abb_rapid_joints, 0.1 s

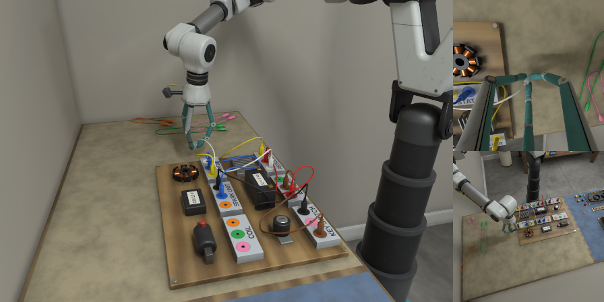R joints 54 86 -78 107 -109 71 -14, 368 -472 29, 3 -15 -99, -76 -64 7, 10, tips 0 -11 200, 9 6 200, -11 7 200. Torso joints 466. Base. Camera 785 384 474, -48 -76 -44, -85 53 0
MoveAbsJ [54.5,85.7,-77.7,107.3,-109.0,70.8,-14.0], vmax, fine, tool0;
g_MoveTo 10.3;
Set_thumb [0.0,-10.7,200.1];
Set_index [8.9,5.7,199.8];
Set_middle [-11.3,7.1,200.2];
Set_torso [466.3];
Set_base [0.0,0.0,0.0];

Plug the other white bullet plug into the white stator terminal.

MoveAbsJ [54.9,86.0,-77.3,108.3,-108.8,71.7,-13.7], vmax, fine, tool0;
g_MoveTo 0.0;
Set_thumb [0.0,-2.2,197.1];
Set_index [-0.1,-0.3,196.3];
Set_middle [-1.3,0.6,196.2];
